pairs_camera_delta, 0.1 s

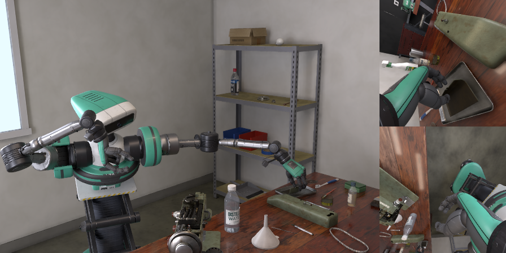R -234 140 1518, 90 37 23, -42 86 30, 30, tips 15 24 124, 24 69 125, 6 69 125, -10 40 66, -22 39 60. L 524 290 1963, 32 82 47, -58 -23 78, 24, tips 15 -27 124, 24 -66 125, 6 -66 125, -10 -39 65, -22 -39 59. Camera 794, -2 -97 -23

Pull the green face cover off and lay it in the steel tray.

R: position x=+0 y=+0 z=+0 grip=+1 thumb thumb_x=+0 thumb_y=+0 thumb_z=+0 index index_x=+0 index_y=-1 index_z=+0 middle middle_x=-1 middle_y=-1 middle_z=+0 ring ring_x=+0 ring_y=+0 ring_z=+0 little little_x=+0 little_y=+0 little_z=+0 | L: position x=-2 y=-24 z=-7 grip=-1 thumb thumb_x=+0 thumb_y=+0 thumb_z=+0 index index_x=+0 index_y=+0 index_z=+0 middle middle_x=+0 middle_y=+0 middle_z=+0 ring ring_x=+0 ring_y=-1 ring_z=+0 little little_x=+0 little_y=+0 little_z=+0
